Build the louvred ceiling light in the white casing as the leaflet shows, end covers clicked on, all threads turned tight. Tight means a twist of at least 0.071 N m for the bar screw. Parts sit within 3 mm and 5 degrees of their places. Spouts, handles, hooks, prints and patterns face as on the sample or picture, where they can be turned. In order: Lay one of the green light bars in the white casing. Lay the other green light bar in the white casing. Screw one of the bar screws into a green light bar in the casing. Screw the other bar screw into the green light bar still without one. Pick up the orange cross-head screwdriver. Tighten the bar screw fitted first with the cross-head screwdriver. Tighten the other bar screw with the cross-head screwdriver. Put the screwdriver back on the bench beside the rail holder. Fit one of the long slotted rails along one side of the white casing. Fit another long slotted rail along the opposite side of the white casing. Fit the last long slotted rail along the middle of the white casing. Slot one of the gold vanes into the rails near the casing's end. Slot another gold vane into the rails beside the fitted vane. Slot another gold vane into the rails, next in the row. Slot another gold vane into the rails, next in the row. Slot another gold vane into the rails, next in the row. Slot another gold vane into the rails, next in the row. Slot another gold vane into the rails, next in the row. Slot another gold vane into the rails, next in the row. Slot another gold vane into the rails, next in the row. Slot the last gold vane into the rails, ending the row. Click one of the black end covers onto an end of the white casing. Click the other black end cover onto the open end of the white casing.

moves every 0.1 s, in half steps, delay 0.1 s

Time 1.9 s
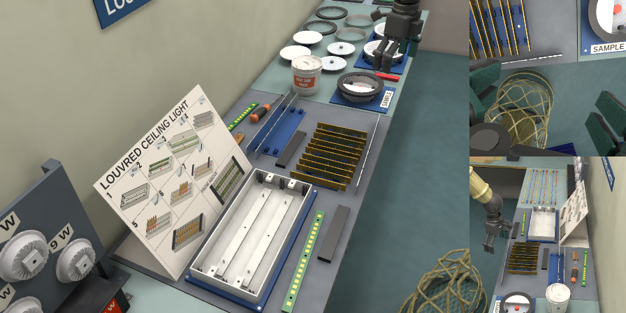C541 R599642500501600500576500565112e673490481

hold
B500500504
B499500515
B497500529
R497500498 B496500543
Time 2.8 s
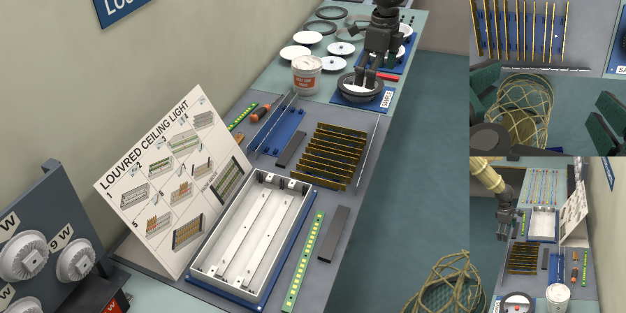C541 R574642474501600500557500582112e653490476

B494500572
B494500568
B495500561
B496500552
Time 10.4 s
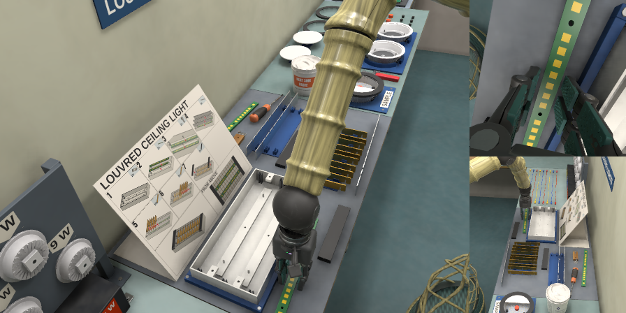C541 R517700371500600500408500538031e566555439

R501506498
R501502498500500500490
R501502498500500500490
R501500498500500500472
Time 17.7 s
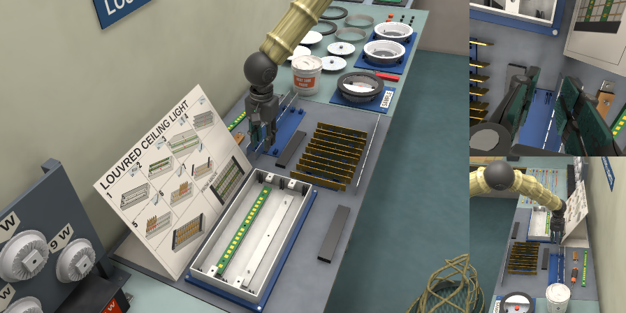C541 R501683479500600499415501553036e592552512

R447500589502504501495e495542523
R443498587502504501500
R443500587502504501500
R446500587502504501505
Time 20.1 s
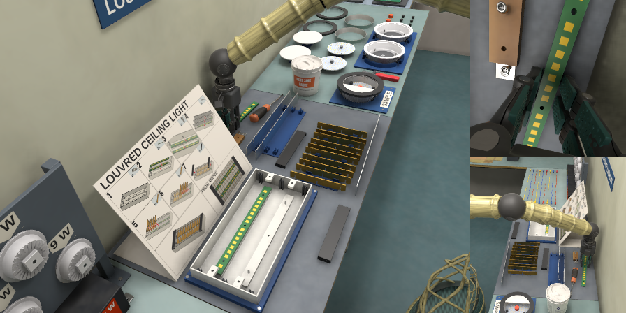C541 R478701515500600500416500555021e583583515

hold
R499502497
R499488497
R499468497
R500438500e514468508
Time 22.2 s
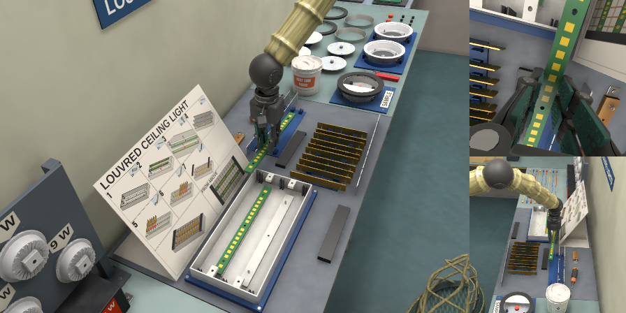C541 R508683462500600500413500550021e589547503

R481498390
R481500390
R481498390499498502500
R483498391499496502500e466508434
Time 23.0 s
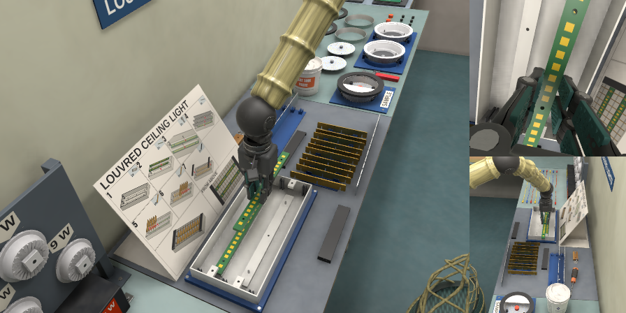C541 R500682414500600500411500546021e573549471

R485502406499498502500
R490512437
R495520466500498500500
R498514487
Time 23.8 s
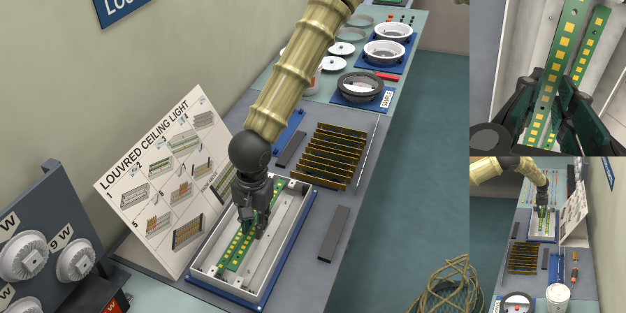C541 R497686395500600500411500545021e568553459

R500500504
R500500504
R501500503
hold
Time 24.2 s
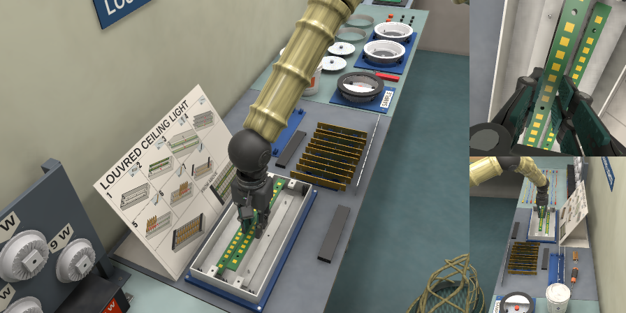C541 R497686396500600500411500545021e568553459

hold
R502510501
R503524502e493518507
R507534500497500501500e491522504
R511536497e493516496
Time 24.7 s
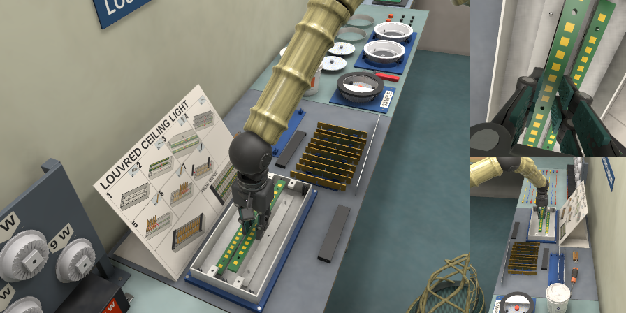C541 R497689396500600500411500545021e567556460

R522526490e496506491
R528514485e498496487
R520510491e499496490
R508516495e496508495
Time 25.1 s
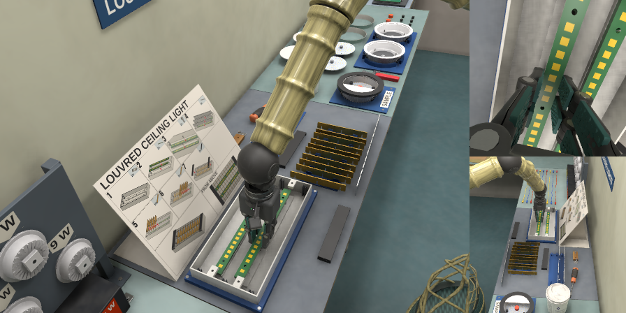C541 R502695394500600499410500545021e567556458

R501518498e493514496
R500518500500500500500e495512497
hold
hold
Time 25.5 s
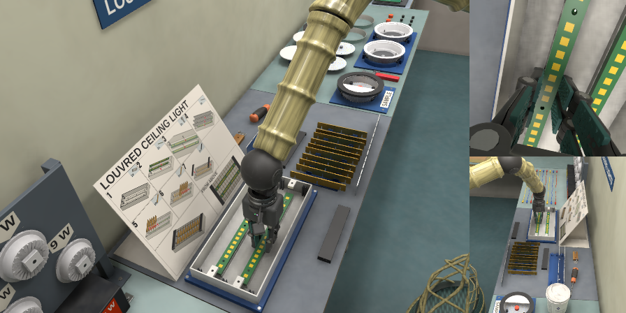C541 R502698394500600500410500545021e566558457

hold
R500504500500500500510
hold
R500504500
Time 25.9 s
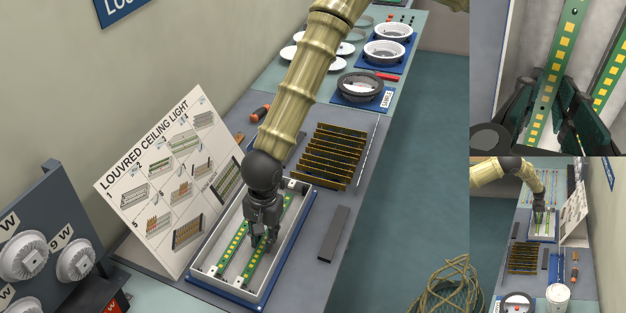C541 R502698394500600500410500545032e566559457

hold
R502490501
R500476500
R500454500
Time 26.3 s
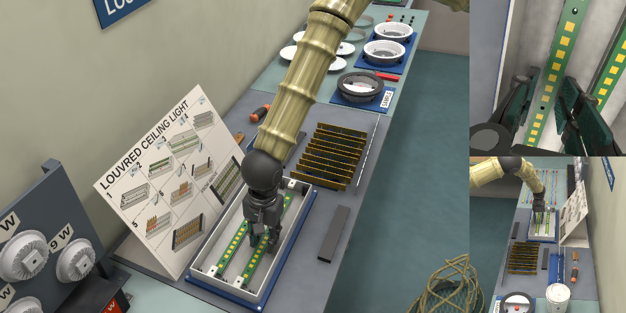C541 R502695394500600500410500545032e567557457

R502432501
R502432527500490500500e524462541
R503456568500478500500e523482573
R501482597500470500500e522498589
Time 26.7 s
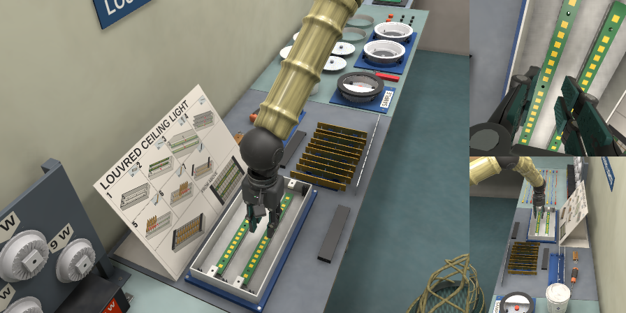C541 R502683404500600500406500535032e571549466

R500496606500466500500
R503500605500464500500
R505500606500464500500
R504500611501464498500e533518591
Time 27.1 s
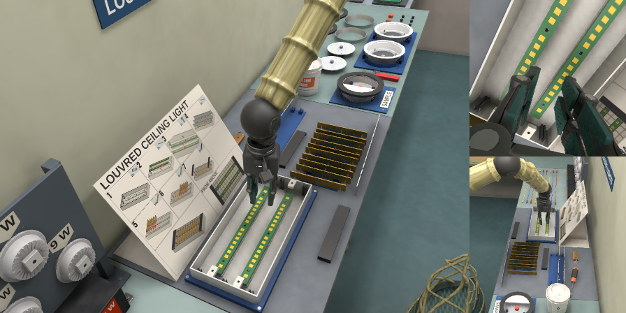C541 R503683424499600499401500512032e577551485

R503502613501464498500e534522589
R502502610500464500500e537520584
R502500607502464501500e539518578
R503498608502466501500e539520574
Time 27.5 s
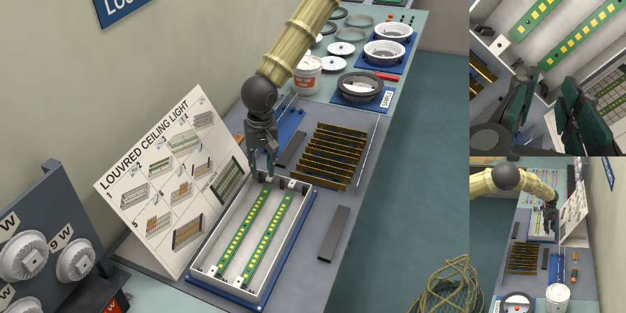C541 R503683451500600499402500481032e585555505

R503498608500466500500e541518570
R502500607501464498500e540524568
R498502605503464499500
R484502598502464501500
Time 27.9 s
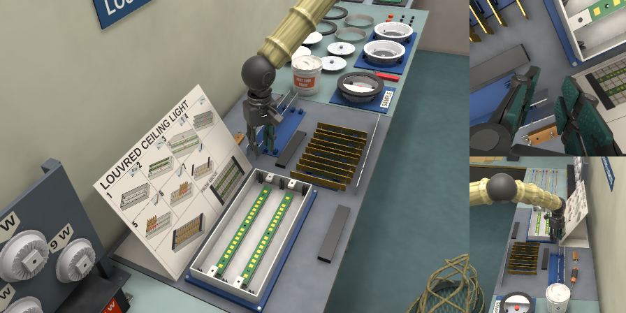C541 R503684472500600499409500458032e594560519

R463498586500462500500
R441498565500464500490
R421500543502466501500e470550491
R423502525502472501500
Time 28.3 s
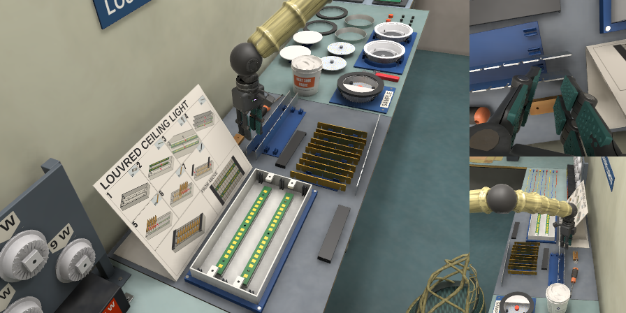C541 R489683488501600499426500433022e593570523

R445506513502480501500
R471504505502490501500
R488502500
hold
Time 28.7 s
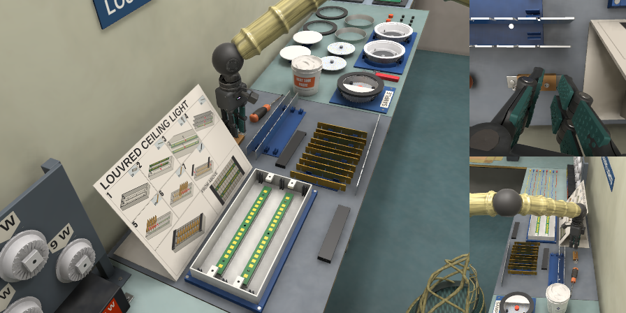C541 R484684490501600500430500428022e589574519

R499498497
R499498497
hold
hold
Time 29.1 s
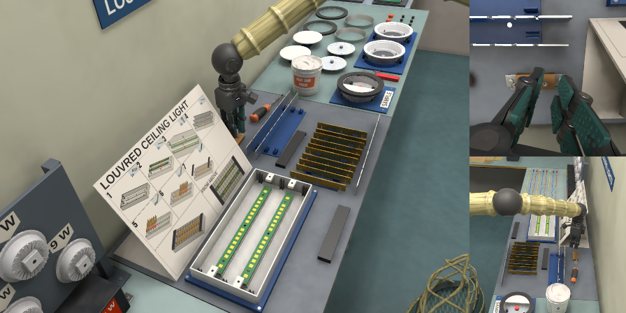C541 R484684489500600500430500429022e589574519

hold
hold
R501512498
R501526498
R500544500
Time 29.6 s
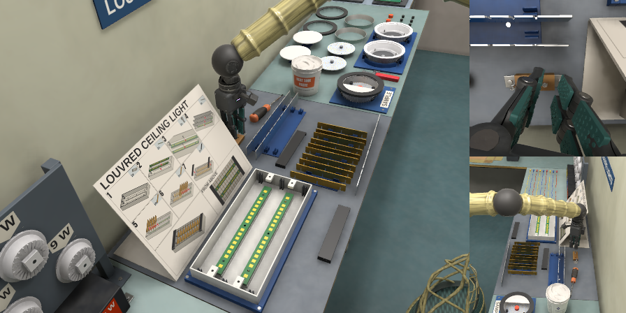C541 R484687489500600500430500429022e588575519

R500550500
R501544498e494528501
R501528498
R501514498
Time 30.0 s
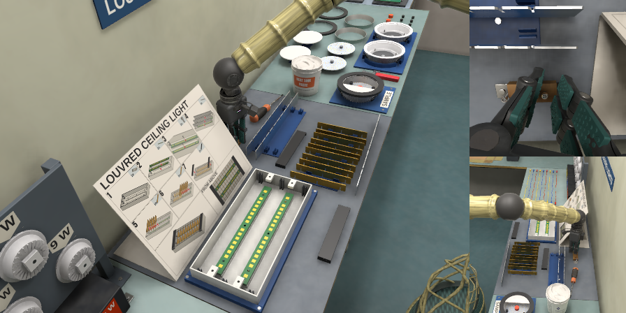C541 R484697489501600500430500429022e586581519

hold
hold
R500498500500498500478
hold
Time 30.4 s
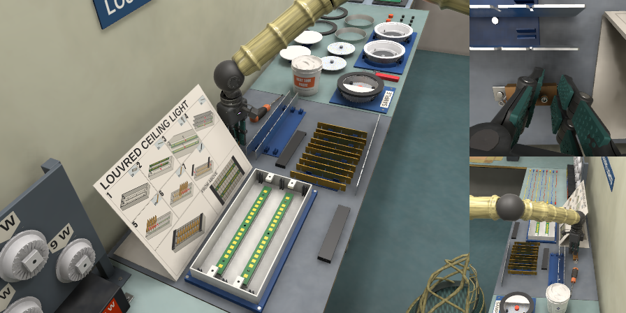C541 R484697489501600500431500428022e586581519

hold
hold
hold
hold
hold
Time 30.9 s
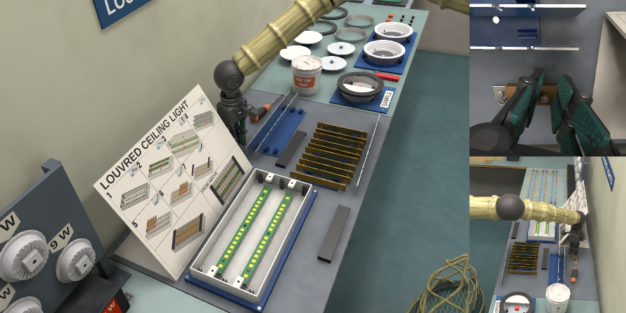C541 R484697489501600500431500428008e586581519

hold
R501496498
R501484498
R500466500
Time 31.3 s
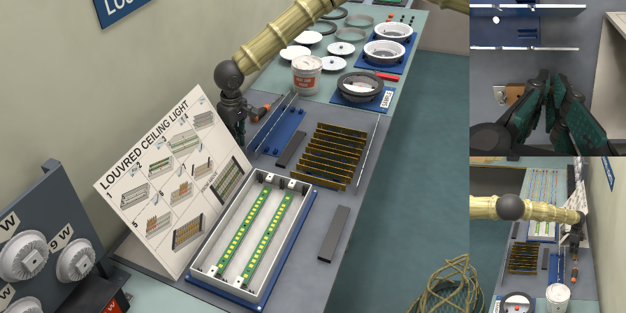C541 R484695489500600500431500428007e587580519

R500440500
R508422498500498500500e521458511
R538434488500488500500
R569460479500474500500
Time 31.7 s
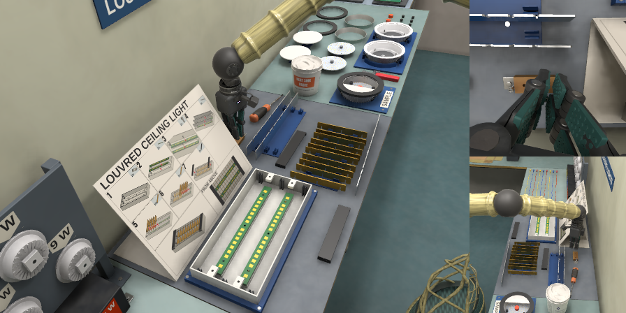C541 R487682488500600500433500425007e592571521

R579482464500466500500
R570494452498462499500e530480523
R547502432499460497500e507492504
R523502418501462498500e484498483
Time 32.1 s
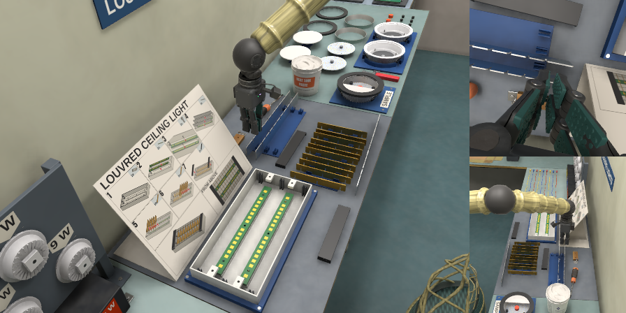C541 R501679480499600500453499412007e598565526

R501502404501462498500
R489500397500462500500
R486500394500462500500e455506451
R486500394500460500500e455512451
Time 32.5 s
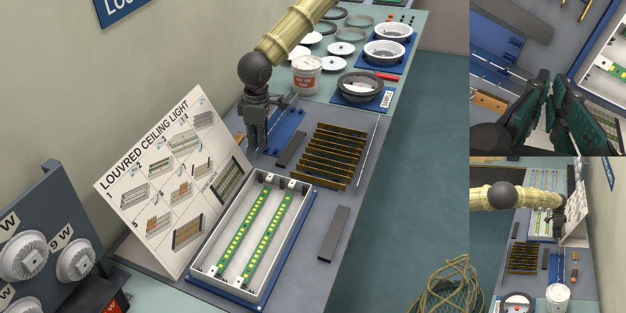C541 R500679456500600500484500401007e590566516

R486500394500460500500e456512446
R484498393499462502500e458508443
R484500393499462502500e457512440
R484500393500462500500e456514438
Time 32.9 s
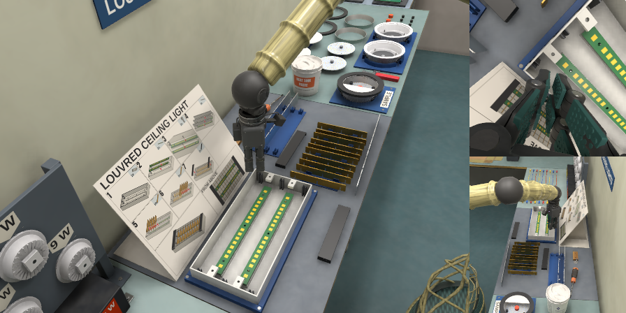C541 R497679436500600500510500400007e580568504

R486500394500462500500e457516436
R485502399499464502500e461520438
R488526417500470500500
R491546443500478500500
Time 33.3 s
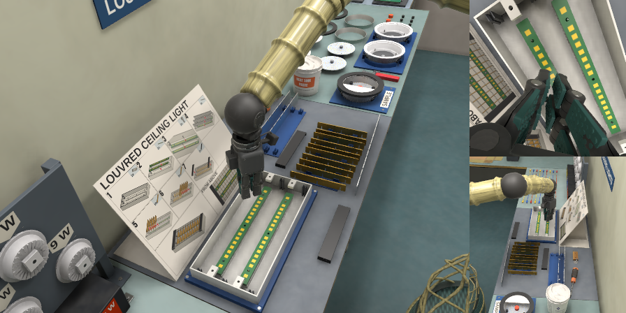C541 R494680414500600500537500407007e571573490

R495548471
R499538490
R500520500499500502500
hold
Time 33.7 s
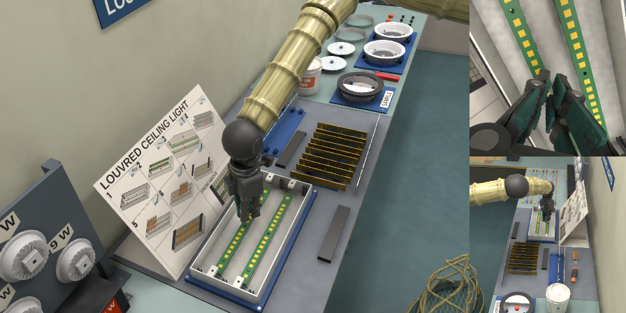C541 R493690408500600500543500410007e568577486

hold
hold
R502508501
R502516501
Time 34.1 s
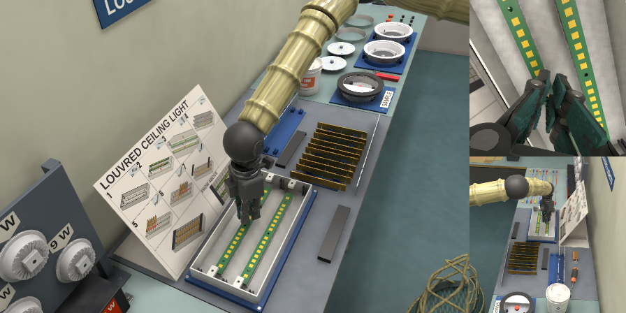C541 R493691408500600500543500410007e568577486

R500520500
R500518500
R502516501e498516503
R500512500
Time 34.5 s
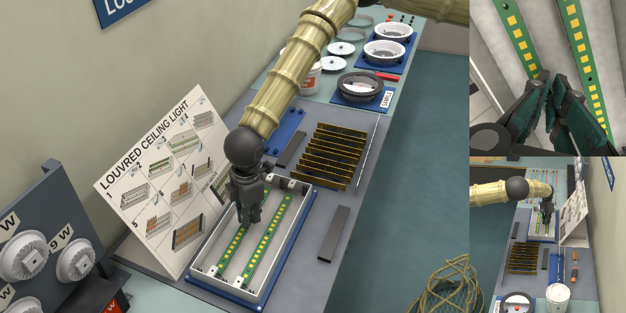C541 R493695408500600500543500410007e567580486

R500508500
hold
hold
hold
